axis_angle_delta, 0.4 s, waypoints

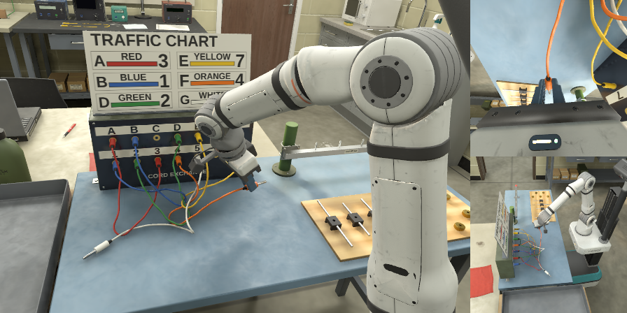R 499 68 982, 10 -45 -89, 97 23 -1, 13. Base. Camera -108 362 1464, 79 -33 -52, -34 -94 8

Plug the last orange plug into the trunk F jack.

position: 4.2 1.0 3.0; rotation: 0.00 -0.01 1.00 27.5; gripper: 0.0
base: 0.0 0.0 0.0
